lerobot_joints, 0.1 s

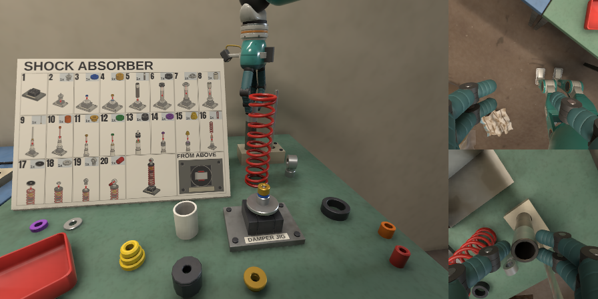R joints 86 72 -76 68 -83 84 -102, 552 -431 156, -1 -2 -100, 46 -89 1, 28, tips 0 -23 145, 12 22 146, -12 22 147. L joints 82 96 -43 129 -65 100 -32, 319 301 311, 0 0 -100, 0 -100 0, 60, tips 0 39 145, 12 -38 146, -12 -38 146. Torso joints 470. Base. Head -38 25. Camera 181 -56 274, 72 -56 -42, -61 -79 0
{"right_j1.pos": 85.8, "right_j2.pos": 71.6, "right_j3.pos": -76.4, "right_j4.pos": 68.1, "right_j5.pos": -83.3, "right_j6.pos": 83.8, "right_j7.pos": -102.3, "right_grip.pos": 22, "right_thumb_x.pos": 0.0, "right_thumb_y.pos": -23.0, "right_thumb_z.pos": 145.3, "right_index_x.pos": 11.5, "right_index_y.pos": 21.9, "right_index_z.pos": 146.4, "right_middle_x.pos": -11.5, "right_middle_y.pos": 21.6, "right_middle_z.pos": 146.8, "left_j1.pos": 81.8, "left_j2.pos": 96.2, "left_j3.pos": -42.8, "left_j4.pos": 128.9, "left_j5.pos": -64.6, "left_j6.pos": 100.0, "left_j7.pos": -32.0, "left_grip.pos": 47, "left_thumb_x.pos": 0.0, "left_thumb_y.pos": 39.0, "left_thumb_z.pos": 145.3, "left_index_x.pos": 11.5, "left_index_y.pos": -37.7, "left_index_z.pos": 146.1, "left_middle_x.pos": -11.5, "left_middle_y.pos": -37.7, "left_middle_z.pos": 146.1, "t1.pos": 470.2, "forward.pos": 0.0, "left.pos": 0.0, "turn_left.pos": 0.0, "pan.pos": -37.7, "tilt.pos": 24.7}

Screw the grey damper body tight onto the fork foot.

{"right_j1.pos": 85.8, "right_j2.pos": 71.6, "right_j3.pos": -76.4, "right_j4.pos": 68.1, "right_j5.pos": -83.3, "right_j6.pos": 83.8, "right_j7.pos": -102.3, "right_grip.pos": 17, "right_thumb_x.pos": 0.0, "right_thumb_y.pos": -17.4, "right_thumb_z.pos": 145.5, "right_index_x.pos": 11.5, "right_index_y.pos": 16.4, "right_index_z.pos": 146.6, "right_middle_x.pos": -11.5, "right_middle_y.pos": 22.6, "right_middle_z.pos": 146.8, "left_j1.pos": 81.8, "left_j2.pos": 96.2, "left_j3.pos": -42.8, "left_j4.pos": 128.9, "left_j5.pos": -64.6, "left_j6.pos": 100.0, "left_j7.pos": -32.0, "left_grip.pos": 48, "left_thumb_x.pos": 0.0, "left_thumb_y.pos": 39.3, "left_thumb_z.pos": 145.4, "left_index_x.pos": 11.5, "left_index_y.pos": -38.0, "left_index_z.pos": 146.1, "left_middle_x.pos": -11.5, "left_middle_y.pos": -38.0, "left_middle_z.pos": 146.1, "t1.pos": 470.2, "forward.pos": 0.0, "left.pos": 0.0, "turn_left.pos": 0.0, "pan.pos": -37.7, "tilt.pos": 24.7}
